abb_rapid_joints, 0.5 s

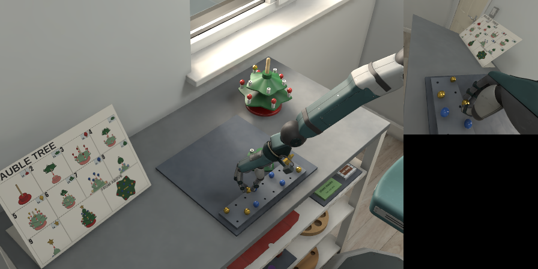R joints -46 22 114 6 12, 430 411 70, -8 10 -99, 80 59 0, 9, tips 15 34 124, 24 58 126, 6 57 125. Torso joints 585. Camera -146 1190 1195, 52 -52 -68, -71 -71 0
MoveAbsJ [-45.8,22.5,114.2,6.0,11.7], vmax, fine, tool0;
g_MoveTo 8.6;
Set_thumb [15.1,33.8,124.1];
Set_index [23.9,57.9,125.7];
Set_middle [5.8,57.0,124.6];
Set_torso [585.2];

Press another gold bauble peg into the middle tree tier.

MoveAbsJ [-44.7,25.3,108.1,17.4,30.9], vmax, fine, tool0;
g_MoveTo 0.0;
Set_thumb [15.9,47.2,120.0];
Set_index [22.3,49.5,122.7];
Set_middle [6.3,51.4,122.0];
